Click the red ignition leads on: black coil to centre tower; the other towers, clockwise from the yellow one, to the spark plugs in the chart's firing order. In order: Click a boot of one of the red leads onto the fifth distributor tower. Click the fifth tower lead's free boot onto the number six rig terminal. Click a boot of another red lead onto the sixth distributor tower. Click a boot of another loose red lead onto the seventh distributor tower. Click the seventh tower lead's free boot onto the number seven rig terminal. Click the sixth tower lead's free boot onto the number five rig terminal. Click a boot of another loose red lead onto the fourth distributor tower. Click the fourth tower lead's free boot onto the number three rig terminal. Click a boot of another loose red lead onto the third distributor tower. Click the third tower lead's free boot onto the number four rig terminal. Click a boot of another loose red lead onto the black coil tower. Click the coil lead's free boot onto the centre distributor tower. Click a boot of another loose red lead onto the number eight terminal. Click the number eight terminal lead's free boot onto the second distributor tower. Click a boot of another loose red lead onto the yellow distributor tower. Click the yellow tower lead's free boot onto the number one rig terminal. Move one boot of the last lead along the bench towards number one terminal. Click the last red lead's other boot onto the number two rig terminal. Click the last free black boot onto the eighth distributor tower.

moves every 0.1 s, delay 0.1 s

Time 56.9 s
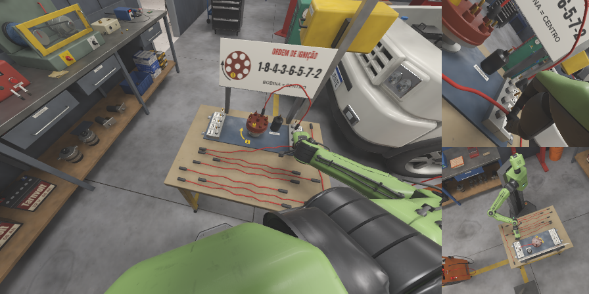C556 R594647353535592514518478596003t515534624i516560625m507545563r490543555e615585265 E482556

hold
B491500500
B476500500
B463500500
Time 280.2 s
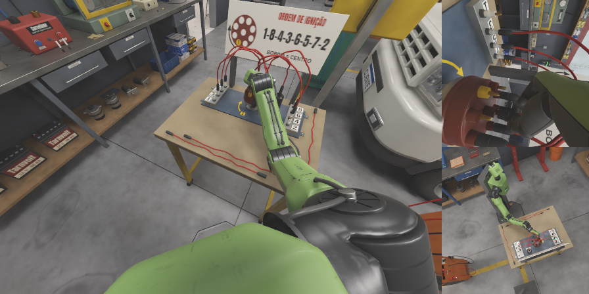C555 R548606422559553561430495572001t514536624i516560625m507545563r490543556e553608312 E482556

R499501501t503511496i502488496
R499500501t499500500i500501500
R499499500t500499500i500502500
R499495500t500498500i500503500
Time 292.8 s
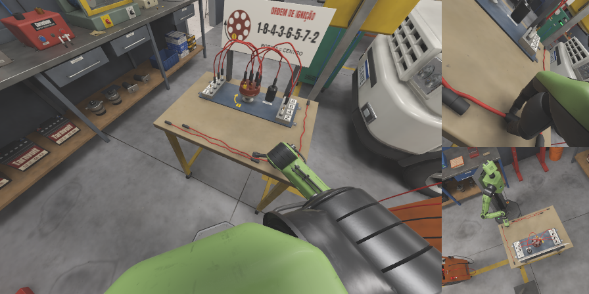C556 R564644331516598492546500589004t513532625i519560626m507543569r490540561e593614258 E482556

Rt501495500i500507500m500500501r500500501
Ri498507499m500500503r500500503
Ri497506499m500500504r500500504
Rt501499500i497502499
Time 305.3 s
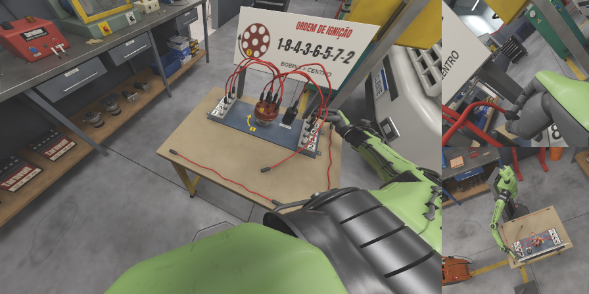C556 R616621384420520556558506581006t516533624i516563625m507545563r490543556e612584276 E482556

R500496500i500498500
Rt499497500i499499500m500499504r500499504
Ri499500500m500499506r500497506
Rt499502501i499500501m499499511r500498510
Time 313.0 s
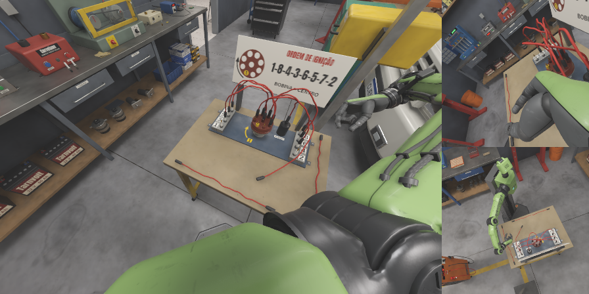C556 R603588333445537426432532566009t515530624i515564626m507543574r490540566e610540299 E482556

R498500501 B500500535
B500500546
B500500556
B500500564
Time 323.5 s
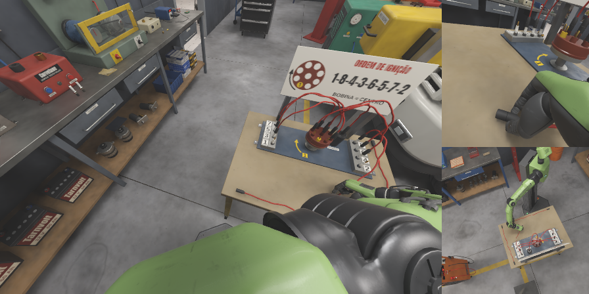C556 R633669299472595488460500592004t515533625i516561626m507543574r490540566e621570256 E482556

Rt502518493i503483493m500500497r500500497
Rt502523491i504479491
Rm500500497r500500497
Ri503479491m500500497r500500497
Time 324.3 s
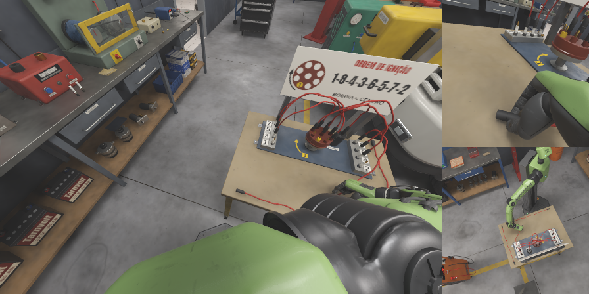C556 R633669299472595488460500592001t515535624i516559625m507544568r490540560e621570256 E482556

R498483507499492503500
R497475514501488503500m500500497r500501498
R496473520504485503500
R495476522507483501500m500501498r500501499
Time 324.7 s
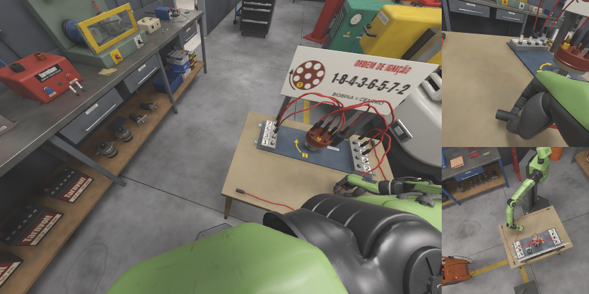C556 R632662303471595486449497586001t515535624i516559625m507544565r490542557e622567261 E482556

R494479523509483499500
R494482524512484498500
R494484524514484498500
R494484525515484498500
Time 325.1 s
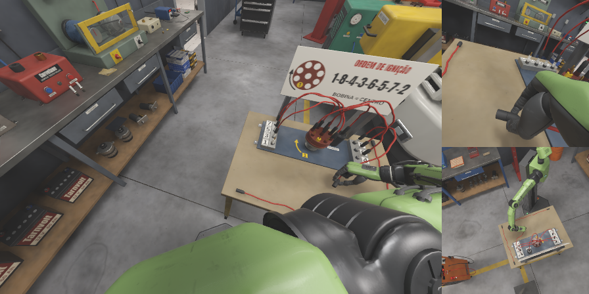C556 R630654313475597493430487570002t515535624i516559625m507545563r490542556e621563268 E482556

R494484526515484497500
R494483527516484496500
R494482527518484496500
R493481527519484496500
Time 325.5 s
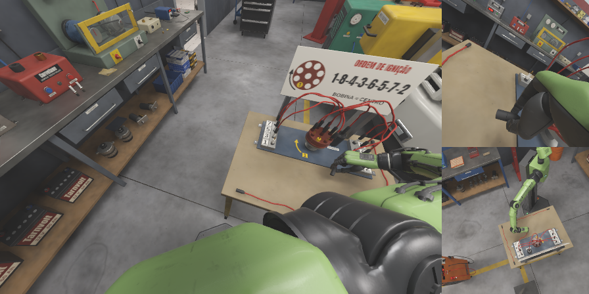C556 R628648323479598507417479551002t515535624i516559625m507545563r490542556e621561273 E482556

R493481527520484496500
R493479528521484495500
R492478529521484495500
R492477529522484494500
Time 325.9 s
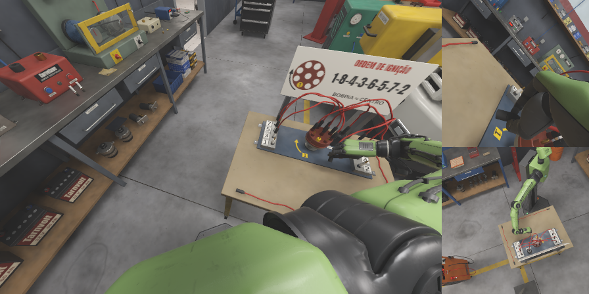C556 R626638337481592533405474519002t515535624i516559625m507545563r490542556e620559277 E482556

R491477529523484494500
R491477529525485494500
R491479528525487494500
R492481528526489493500
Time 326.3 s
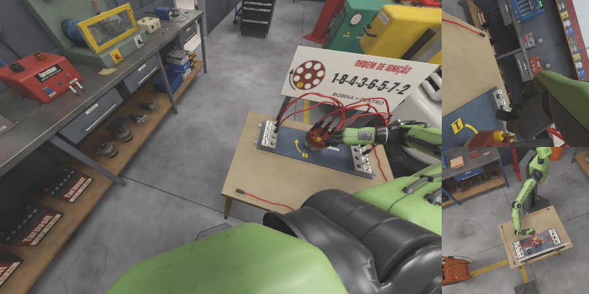C556 R622629349479581555402480492002t515535624i516559625m507545563r490542556e619557280 E482556

R491485528526492493500
R492492526523497495500
R493502522518503497500
R495509517513507499500
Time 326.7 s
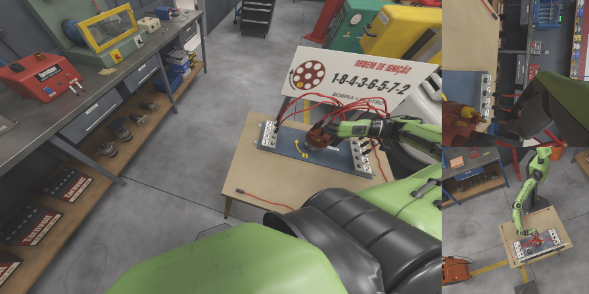C556 R619622363479557580403497477002t516535624i516559625m507545563r490542556e619558280 E482556

R496514511507509501500
R497512506503507502500
hold
R500501501501501500500
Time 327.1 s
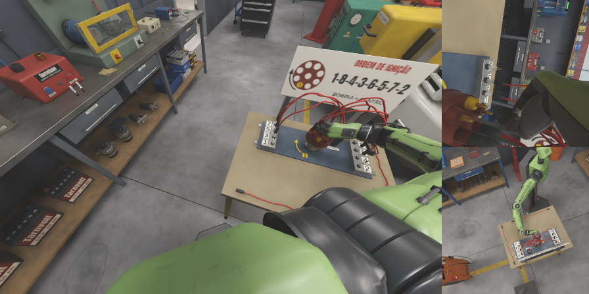C556 R617627367487549586401497487002t516535624i516559625m507545563r490542556e619565276 E482556

hold
R500500500
R499501501499501500500
R499502502500502500500
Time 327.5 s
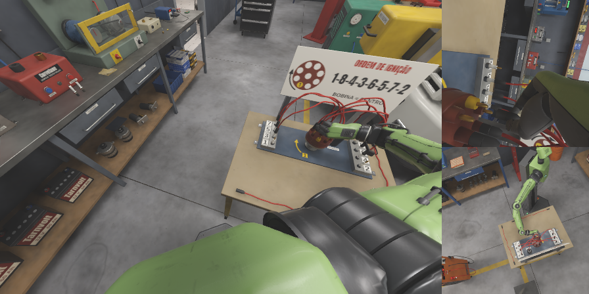C556 R618627367488548587401498488002t516535624i516559625m507545563r490542556e619566276 E482556

R499503502500502500500
R500504501500502500500
R500504500500502500500
R499504500
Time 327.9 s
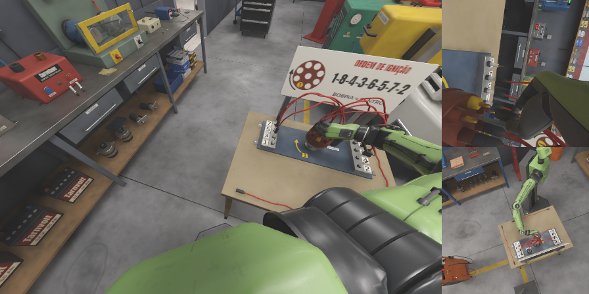C556 R618628368491548587400497491002t516535624i516559625m507545563r490542556e619566276 E482556

R499503500500501500500
R500503500500501500500
R500503500500501500500
hold
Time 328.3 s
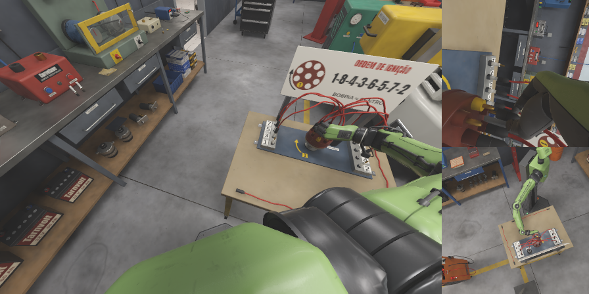C556 R618630368492548587400497492002t516535624i516559625m507545563r490542556e619568275 E482556

hold
hold
R500503500501501500500t504526489i505475489r499501499
R500505499502502501500t504528488i505474488
R500507499502503501500i505473487
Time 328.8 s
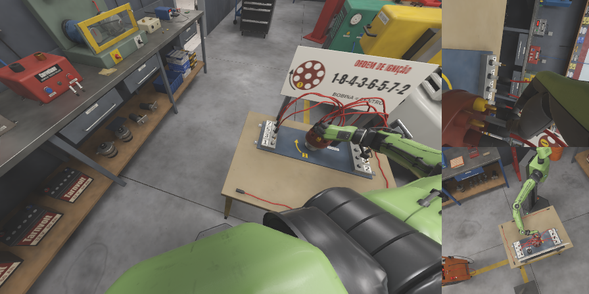C556 R618631368493547588400497494002t516535624i516559625m507545563r490543556e619568275 E482556

R500508499501503501500
R501508500
R502508500500502500500
hold
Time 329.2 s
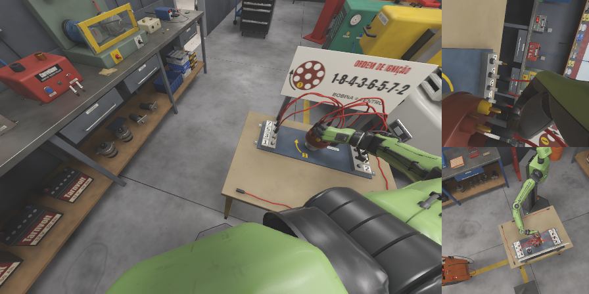C555 R618632368495545589400496497001t515535624i516559625m507545563r489543555e619571274 E482556

hold
hold
hold
R501502500499500500500t503514495i502485495
R500500500499499500500t500499500i500499500
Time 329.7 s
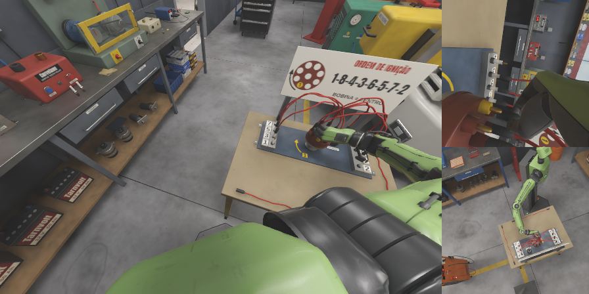C555 R618633368495545589400496497001t515535624i516559625m507545563r489543555e618572274 E482556

Rt500499500i500501500
R500499501500499500500t500498500i500502500
R500495500500498500500t500498500i500503500
R500491500500497500500t500498500
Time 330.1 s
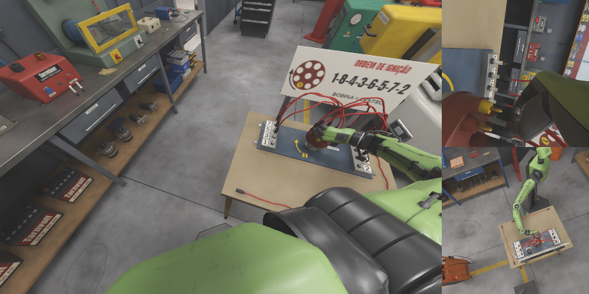C556 R618632368494545589400496496006t515533624i516562626m507545563r489543555e618571273 E482556

R499493500i500501500
R499497500500499500500t500498500m500500502r500498504
Rm500499507r501497506
Ri499501500m500500505r501498507
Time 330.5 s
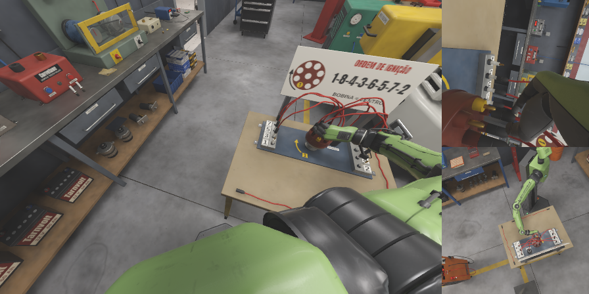C556 R618630368492545589400496493008t515531624i516563626m507545564r489542558e618570274 E482556

Rt501503501i500495500m499499509r501499507
Rt500504501r500500505
R500499500t500504500
Rt501505498i501494498m500500501
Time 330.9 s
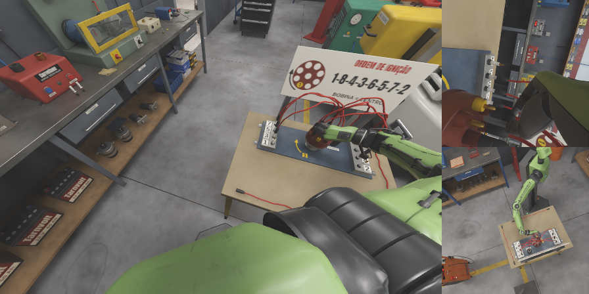C556 R618630368492545589400496493004t515532625i516560626m506543573r490540565e618570274 E482556

Rt500503499i500499499
Rt501507498i501493498
Rt502522492i504479491m500500497r500500498
Rt504535483i507466481r500500497
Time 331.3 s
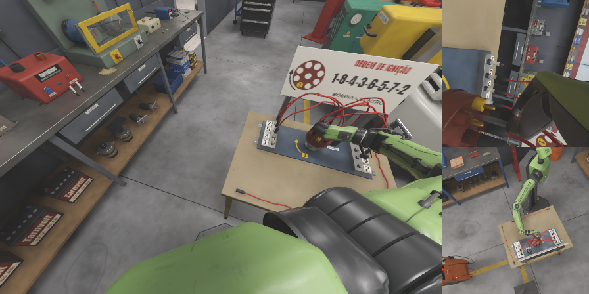C556 R618630368492545589400496493002t515534624i516559625m506543575r490541566e618570274 E482556

Rt506541476i507459473m500500497
Rt508540476i504460472m500500497r500500497
R502503499m500500497r500500497
R502504498500501500500m500500497
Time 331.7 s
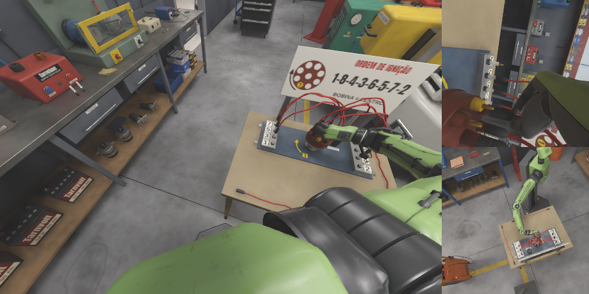C556 R617630368491545589400496493000t511540622i517555624m506543570r490541562e618570274 E482556

R502506499500502500500t510539476i509459472m500500497r500500497
R503508499500503499500m500500497
R505510499499504499500
R507511499499504500500m500500497r500501498
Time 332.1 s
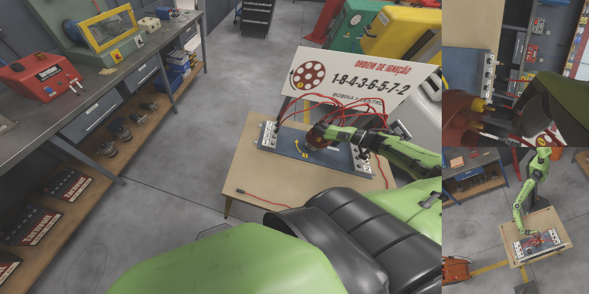C555 R618630369493545589400496494000t509542621i516556625m506544567r490541559e619570274 E482556

R509513499499505500500
R511514499499505500500
R512515499499505499500t513534478m500501498r500501499
R512516498499505499500
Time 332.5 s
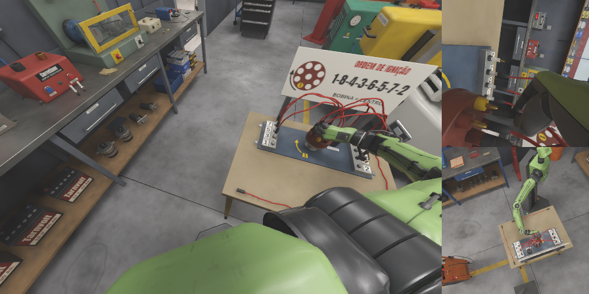C555 R620631370497544590400495499000t507548619i516560625m506544564r490542557e619572274 E482556

R511516497t513528481m500501499r500501499
hold
Rt514524484i511453470
hold
